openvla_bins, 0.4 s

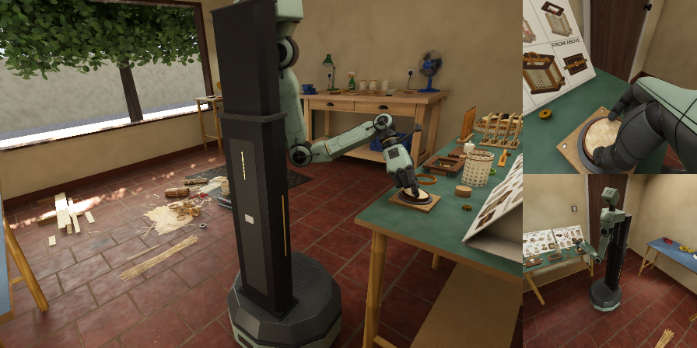R 538 50 958, 48 87 12, -45 36 -81, 34, tips 20 19 149, 20 92 150, 8 53 81, -13 50 73. Base. Camera 499, -8 -92 -37

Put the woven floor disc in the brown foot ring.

128 127 128 128 128 128 91 128 124 128 128 133 128 128 128 132 128 128 131 128 128 128
